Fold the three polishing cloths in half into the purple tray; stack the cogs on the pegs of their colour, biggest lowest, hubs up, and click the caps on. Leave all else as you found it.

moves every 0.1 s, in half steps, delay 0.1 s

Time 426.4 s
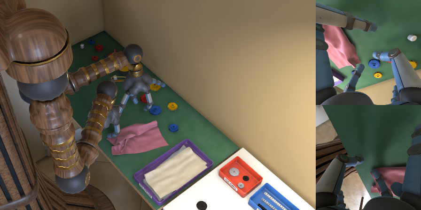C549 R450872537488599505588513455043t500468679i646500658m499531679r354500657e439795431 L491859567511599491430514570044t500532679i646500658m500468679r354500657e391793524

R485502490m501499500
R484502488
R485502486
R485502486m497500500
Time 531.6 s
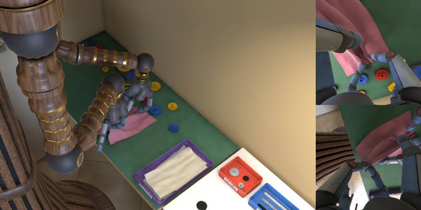C549 R460853530491599508595511470000t500491677i615500677m500510677r376500674e438760427 L484868570485599500410486541033t500525679i646500658m499472680r354500657e400759553

R498498499500478496500 L502490496491492505500
R498498499500478496500 L502492496491492505500
R498500499499478493500 L501494494492492503500
R496500498499478493500 L501494494493494501500
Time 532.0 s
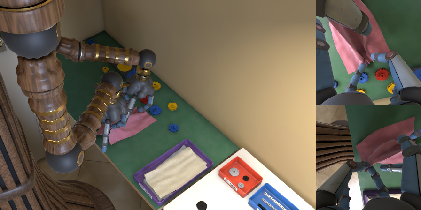C549 R460853531494600507599507485000t500491677i615500677m500510677r376500674e438760428 L485866569482598493408486536030t500525679i646500658m500475679r354500657e402758556

R496498498501478494500 L496496494495494502500
R496498498501478494500 L495498493500494500500
R499500497501478494500 L494500490505496498500
R499500497501476494500 L494502490506496496500
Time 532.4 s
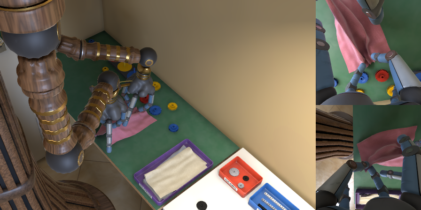C549 R460853531498600506600502503000t500491677i615500677m500510677r376500674e438760428 L485865568482598490406486532030t500525679i646500658m500475679r354500657e402758556

R496498498502478492500 L494502490506498496500m500501500
R496498498502480492500e509498495 L493504488508498497500t500499500
R498500499501480494500 L493508488508498497500
R499500497502484496500 L491512487508498497500
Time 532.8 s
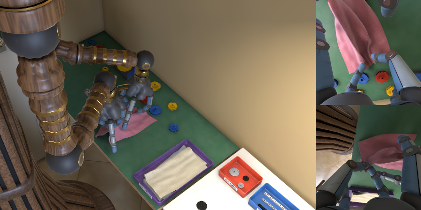C549 R460853531502600506598497520000t500491677i615500677m500510677r376500674e439759426 L483866566485599494405487529029t500524679i646500658m500476679r354500657e399759552

R500500496505492498500 L491514487509500495500
R499498497505494498500 L493514486509502495500
R498498499504494500500 L495512487508502497500
L495510493
